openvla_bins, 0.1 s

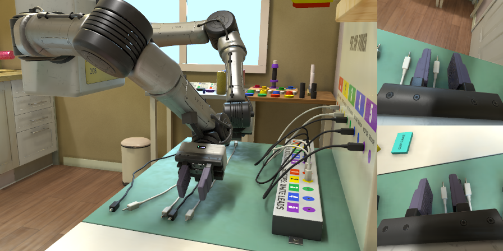R 7 120 679, -27 63 -73, -95 -7 29, 30. L 156 14 1155, 13 25 96, 99 4 -15, 30. Base. Camera 323, 1 -98 -22

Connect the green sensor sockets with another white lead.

128 135 130 128 128 128 50 128 135 130 128 129 128 50 128 128 128
